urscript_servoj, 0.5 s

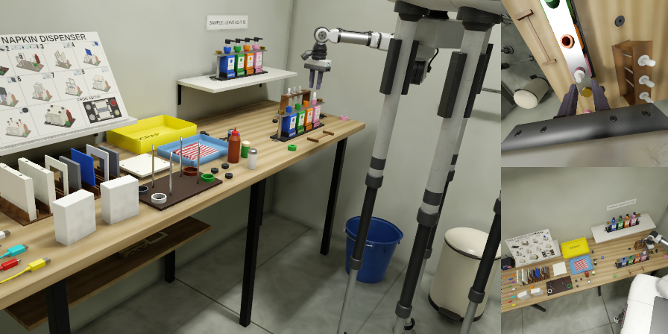R joints 40 96 -87 107 97 -91 128, 710 114 189, 0 0 -100, 88 48 0, 26. Torso joints 657. Base. Camera -1062 1085 581, 86 -34 -38, -33 -94 8
servoj([0.6993, 1.6835, -1.5150, 1.8602, 1.6952, -1.5911, 2.2331])
rq_move(194)
set_torso([0.657])
set_base([0.000, 0.000, 0.0000])

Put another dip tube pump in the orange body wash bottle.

servoj([0.5414, 1.7045, -1.5314, 1.4307, 1.6987, -1.6288, 1.9629])
set_base([0.000, 0.000, -0.0004])
